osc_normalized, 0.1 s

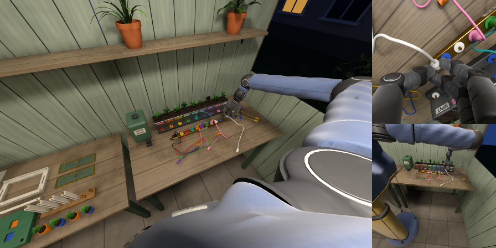R 695 -684 973, 19 -4 -98, 69 72 11, 0, tips 0 -10 174, 15 17 178, -15 1 173. Base. Camera 127 -42 1735, 61 -26 -75, -40 -92 0

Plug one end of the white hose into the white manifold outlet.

[0.027, 0.040, 0.010, 0.077, 0.106, -0.218, 1.00, 0.000, 0.000, 0.000, 0.000, 0.000, 0.000, 0.000, 0.000, 0.000, 0.000, 0.000, 0.000]
